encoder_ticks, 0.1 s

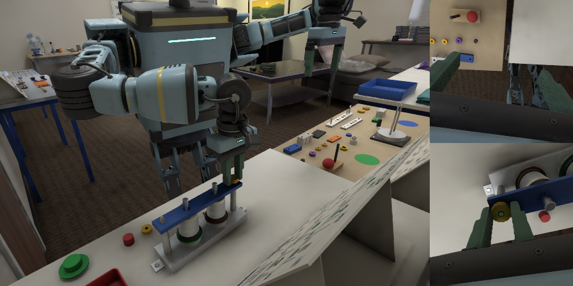R joints 92 25 -88 88 83 -89 -123, 490 -103 122, -1 0 -100, 12 -99 0, 26. L joints 125 60 -96 113 107 -99 54, 394 298 313, 0 0 -100, 0 -100 0, 110. Torso joints 505. Base. Camera 900 -379 462, -78 44 -45, 51 86 -4
3100,2329,1047,3052,2990,1041,644,26,3473,2729,954,3332,3269,921,2660,110,505,0,0,2048

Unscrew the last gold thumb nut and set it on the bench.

3102,2332,1047,3055,2989,1045,474,41,3472,2729,954,3332,3268,921,2659,110,505,0,0,2048
